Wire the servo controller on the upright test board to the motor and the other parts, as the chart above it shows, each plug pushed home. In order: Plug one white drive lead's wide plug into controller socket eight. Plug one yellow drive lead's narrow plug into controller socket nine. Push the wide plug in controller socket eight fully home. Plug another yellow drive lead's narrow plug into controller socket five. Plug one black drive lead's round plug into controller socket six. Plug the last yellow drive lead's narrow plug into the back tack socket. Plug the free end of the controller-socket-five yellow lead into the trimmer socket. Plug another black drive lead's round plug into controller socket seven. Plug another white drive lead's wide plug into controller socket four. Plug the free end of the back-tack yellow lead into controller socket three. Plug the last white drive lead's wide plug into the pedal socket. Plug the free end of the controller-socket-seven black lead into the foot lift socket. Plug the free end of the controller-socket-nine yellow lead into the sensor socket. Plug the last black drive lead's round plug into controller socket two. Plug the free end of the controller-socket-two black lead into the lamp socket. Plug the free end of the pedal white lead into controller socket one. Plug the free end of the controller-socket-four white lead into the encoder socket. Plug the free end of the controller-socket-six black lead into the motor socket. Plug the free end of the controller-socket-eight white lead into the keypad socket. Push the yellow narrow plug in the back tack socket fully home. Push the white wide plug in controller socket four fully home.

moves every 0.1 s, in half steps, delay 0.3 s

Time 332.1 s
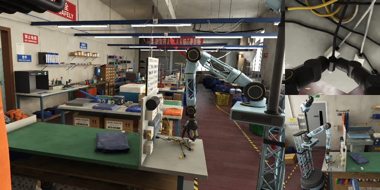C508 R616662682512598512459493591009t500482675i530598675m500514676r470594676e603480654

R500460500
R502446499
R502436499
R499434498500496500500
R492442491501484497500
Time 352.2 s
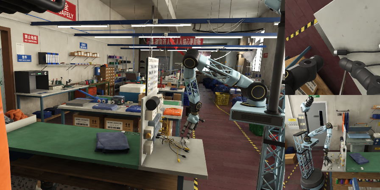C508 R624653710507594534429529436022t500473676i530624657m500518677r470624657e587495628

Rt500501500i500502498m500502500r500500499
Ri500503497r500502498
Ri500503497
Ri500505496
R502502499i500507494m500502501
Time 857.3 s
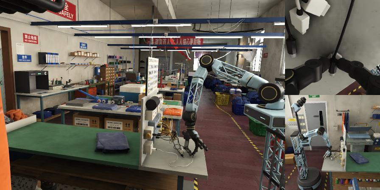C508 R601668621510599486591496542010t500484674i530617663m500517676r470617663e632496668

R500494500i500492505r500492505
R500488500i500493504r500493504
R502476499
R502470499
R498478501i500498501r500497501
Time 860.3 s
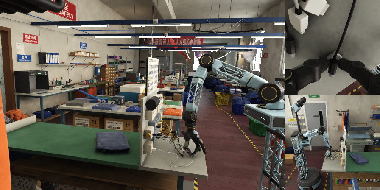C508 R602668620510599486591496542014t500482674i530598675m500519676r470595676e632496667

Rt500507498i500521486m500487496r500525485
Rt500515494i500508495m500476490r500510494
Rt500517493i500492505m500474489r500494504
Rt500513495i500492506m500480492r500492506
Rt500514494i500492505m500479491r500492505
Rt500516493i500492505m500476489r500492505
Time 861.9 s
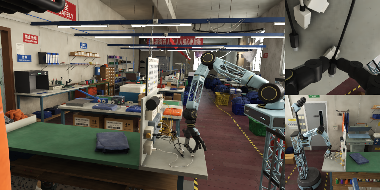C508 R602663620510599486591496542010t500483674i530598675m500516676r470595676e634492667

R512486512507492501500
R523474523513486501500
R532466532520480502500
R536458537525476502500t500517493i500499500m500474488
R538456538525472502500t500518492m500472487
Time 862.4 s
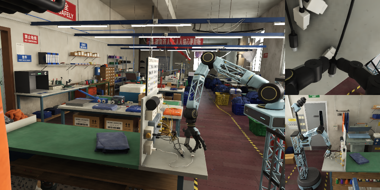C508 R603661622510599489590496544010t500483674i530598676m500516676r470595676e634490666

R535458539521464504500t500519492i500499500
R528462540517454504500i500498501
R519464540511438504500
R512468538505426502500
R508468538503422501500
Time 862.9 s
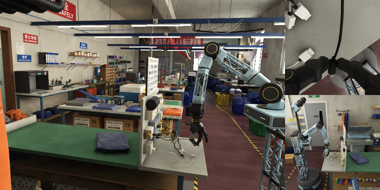C508 R613650633506599511574488566009t500484674i530596676m500516676r470595676e635469646

R503470538502420499500
R503470538500418500500
R504470540500418500500
R505468541500420500500
R503470538500420500500
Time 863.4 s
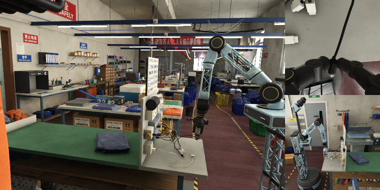C508 R615642643494599515514486598009t500484674i530595677m500516676r470595676e644459644

R503470536498420501500
R502468539500420500500
R494460542501426497500
R487454541502432495500
R479448537505436491500e493476440
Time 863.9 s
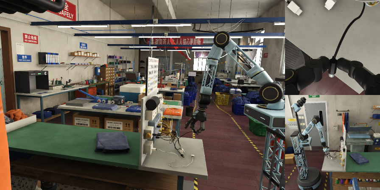C508 R615634652486599507448487584009t500484674i530595677m500516676r470595676e651453643

R474440540508440488500e491478434
R469434544511440486500e493478433
R464428547514436487500e502478440
R462426547516432491500e510480454
R457426547516428493500e518480472
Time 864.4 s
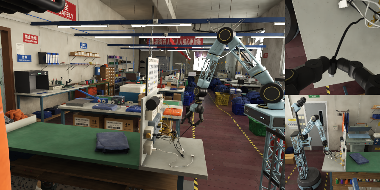C508 R611619664490600501405490530009t500484674i530594677m500517676r470595676e652444628

R449434544515426494500e520484491
R436444539512424497500e518492512
R427454532508422499500e515498530
R420458531504420500500e512506543
R415460531503418503500
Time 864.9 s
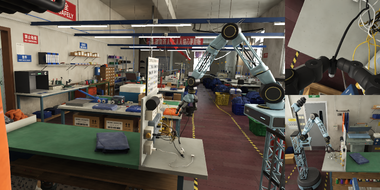C508 R599600677494599510407498463009t500484674i530594677m500517676r470595676e657440624

R414462529503418503500
R416462528503422503500
R417464525502432504500
R421474524502446504500
R435492520501468502500
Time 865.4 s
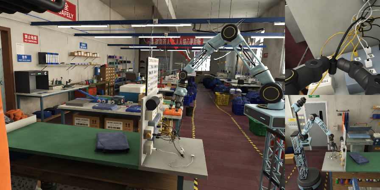C508 R577589685487599506458500409009t500484674i530594677m500517676r470595676e659444637

R449510514501486502500
R462522508499496503500
R476526506
R488522503
R494514501
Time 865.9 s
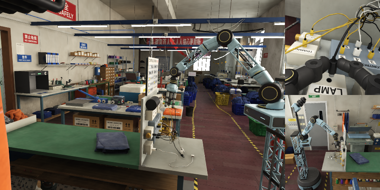C508 R559587690485599502492501400009t500484674i530594677m500517676r470595676e654452646

hold
hold
hold
hold
R496498500501498497500
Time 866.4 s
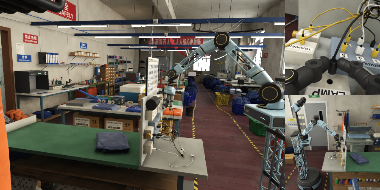C508 R557591690484599501492500400009t500484674i530594677m500517676r470595676e652454647

R492496501500498496500
R490498502500498496500
R491498504500500496500
R490498502500500496500
R490496502498498496500
R492498501
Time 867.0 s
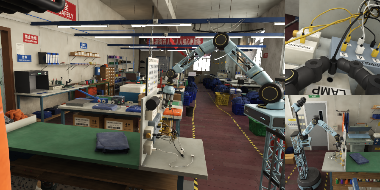C508 R555590691487599502493501400009t500484674i530594677m500517676r470595676e649456647

R493498503
R492500501
R494500501
R494500501
R494500501
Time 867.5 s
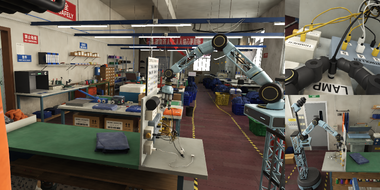C508 R553590691489599501494500400009t500484674i530594677m500517676r470595676e648458648

R492500501
R492500501
R490500502
R487500501
R500500500
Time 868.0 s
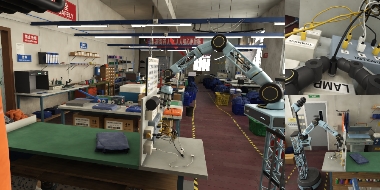C508 R552590692489599501494500400009t500484674i530594677m500517676r470595676e647459648

Rm500470485
hold
hold
R497500499
hold
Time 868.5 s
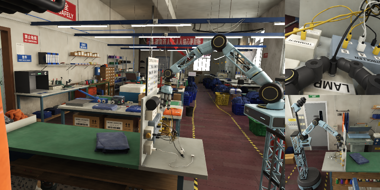C508 R552590692489599501494500400009t500484674i530594677m500517676r470595676e647458648

Rt500517492m500472486
R495498498500498500500t500516493m500473487
R492498497t500515493m500474488
R491498495500498500500m500475488
R489498494t500514494m500476489
R489498494
R489498494
R489500496
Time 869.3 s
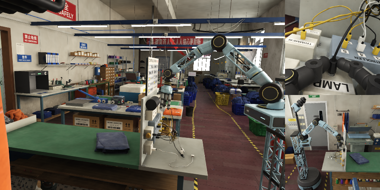C508 R552590691489599501495500400009t500484674i530594677m500517676r470595676e647459648

R488500499
hold
R490498498
hold
Rt500514494m500477490
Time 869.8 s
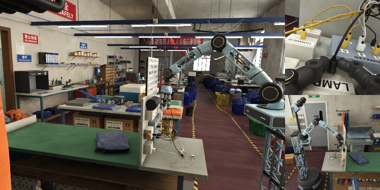C508 R551590692489599501495500400010t500484674i530594677m500517676r470595676e646459648

hold
R494500496
R496500495t500510496m500484493
Rt500503499m500495498
Rt500499500m500501500
hold
R497500497
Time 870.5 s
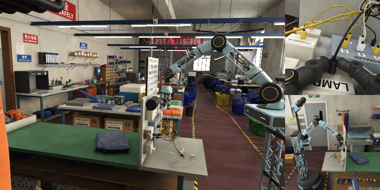C508 R551590691489599501495500400010t500484674i530594677m500517677r470595676e647459648

Rt500499500m500501500
Rt500497500m500503500
Rt500493500i500511494m500506500r500511494
Rt500492501i500517491m500505501r500520489
Rt500494501i500520487m500503501
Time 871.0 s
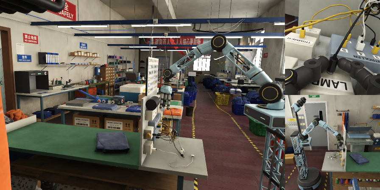C508 R551590691489599501495500400015t500481675i530594677m500519677r470595676e647459648

R504500500501500502500i500516489r500514491
R514500496501504508500i500513490r500512491
R522500495501506513500i500509493
R523500497501508517500r500506495
R513502499502508519500i500503498
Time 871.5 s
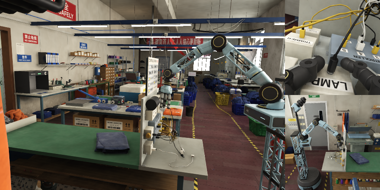C508 R551590691488599501495500400028t500474676i530617663m500525678r470616664e648457647

R508506499502508519500
R506506499503508516500r500501499
R506502499502506510500
R503500501500502504500i500502498
R500500500
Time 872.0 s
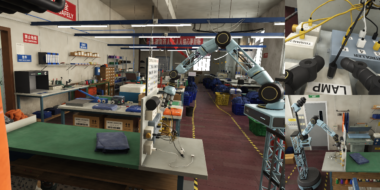C508 R555591690473596504487501401028t500474676i530624658m500525678r470624657e656452648

hold
hold
R499500498
R499502498t500502500i500502498m500498500
Rt500504500m500495500
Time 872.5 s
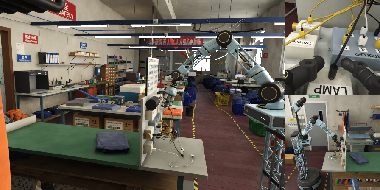C508 R555591690469595505486500401028t500474676i530623659m500525678r470625657e657451648

Rt500504500
R500500500t500504500m500495500
Rt500504500m500495500
Rt500504500m500495500
Rt500504500m500495500
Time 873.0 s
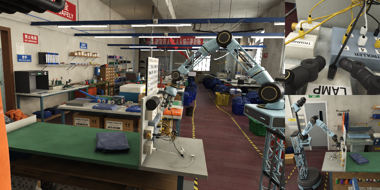C508 R555591690470595505486500401021t500476676i530622659m500521678r470625657e657451648

Rt500504500m500495500
Rt500504500m500495500
Rt500504500m500495500
Rt500504500m500500499
Rt500504499i500502498m500492497r500499501
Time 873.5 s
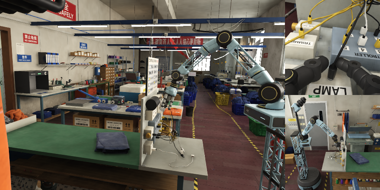C508 R555591690470595505486500401008t500482676i530622659m500514678r470625657e657451648

Rt500510496i500499501m500482492r500493506
Rt500515493i500495504m500474488
Rt500517492i500492506m500473486r500492506
R496498500t500519491i500491507m500472484r500492506
R493496499t500520490i500492506m500469482r500492506
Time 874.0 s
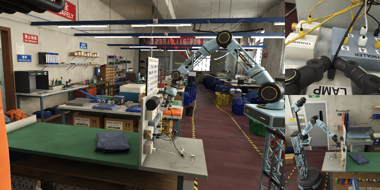C508 R555591690470595505486500401000t500486675i530620661m500509677r470620661e657451648

R488494499t500521490i500492505r500492505
R484496498i500495503r500492505
R482498499i500496502r500492505
R480498500i500494503r500492505
R478498501i500494503r500492504
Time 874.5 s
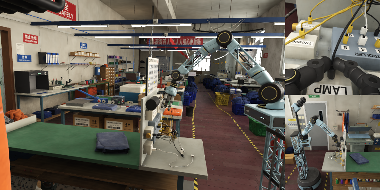C508 R555591690470595505485500401000t500486675i530607671m500508677r470607670e656451648

R478498501i500494503
R480500500i500494503r500496502
Ri500495502r500497501
hold
Ri500497501
